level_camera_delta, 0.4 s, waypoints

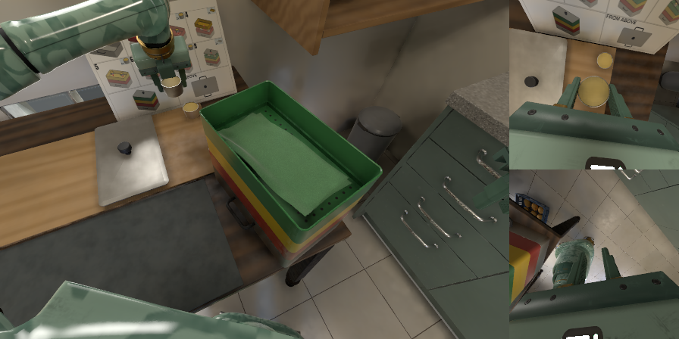R 378 322 162, 0 100 -1, 98 0 -22, 28. L -214 357 521, -12 94 32, 94 0 35, 49. Base. Head 12 55. Camera 1307, 0 82 57, 100 0 0

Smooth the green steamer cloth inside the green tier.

R500500500 L549444470499500500491 E501500
